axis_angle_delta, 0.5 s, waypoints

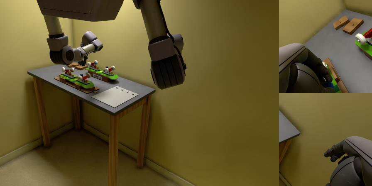R 306 -330 1006, 0 0 -100, 100 0 0, 96, tips 15 -12 123, 26 105 124, 5 106 125, -16 106 122, -40 102 103. L 424 323 927, 0 0 -100, -30 -95 0, 10, tips 16 -34 124, 21 -58 125, 5 -59 126, -12 -43 56, -28 -40 51. Base. Camera -666 -497 1348, 86 29 -43, 36 -93 8

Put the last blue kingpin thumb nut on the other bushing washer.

right position: 0.0 0.0 0.0; rotation: 0.75 -0.66 0.06 0.2; thumb: 0.0 0.0 0.0; index: 0.0 0.0 0.0; ring: 0.0 0.0 0.0
left position: 0.0 0.0 0.0; rotation: 0.95 0.27 0.17 0.2; gripper: 0.0; thumb: 0.2 -1.7 -0.5; index: -0.1 0.8 -0.3; middle: 0.0 0.9 -0.4; ring: 0.0 0.0 0.0; little: 0.0 0.0 0.0
base: 2.3 -5.8 12.9
